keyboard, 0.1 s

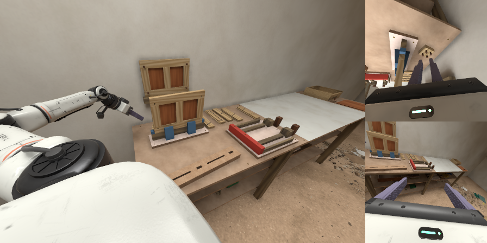R 438 121 -204, 18 38 91, 98 -18 -12, 128. L -263 386 638, 40 77 50, -79 1 61, 23. Base. Head 57 33. Camera 541, 0 55 84, 100 0 0

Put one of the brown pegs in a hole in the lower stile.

L> d8 f18 w12
